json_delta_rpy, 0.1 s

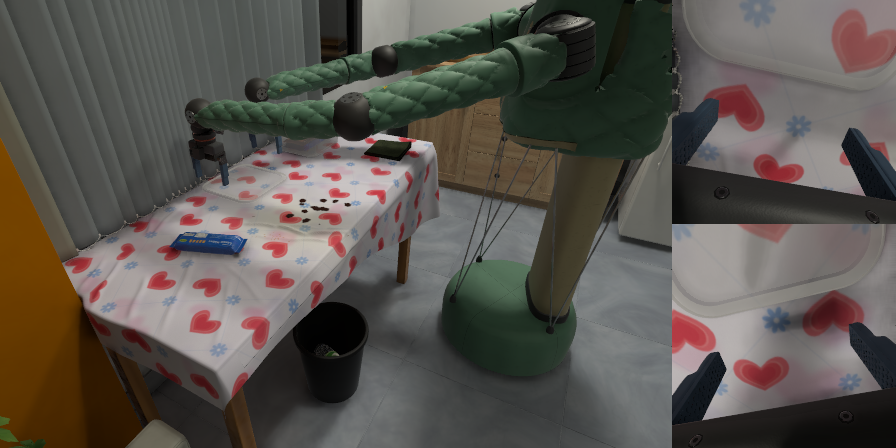R 980 133 837, -1 -5 -100, 96 -27 0, 110. L 1054 401 836, 1 4 -100, -96 28 0, 110. Base. Camera 324 1451 1430, 24 -80 -54, -96 -27 -3

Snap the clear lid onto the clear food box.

{"right": {"position": {"x": -0.2, "y": 0.9, "z": -17.5}, "rotation": {"roll": 0.0, "pitch": 0.0, "yaw": 0.7}}, "left": {"position": {"x": -1.2, "y": -0.8, "z": -17.5}}}
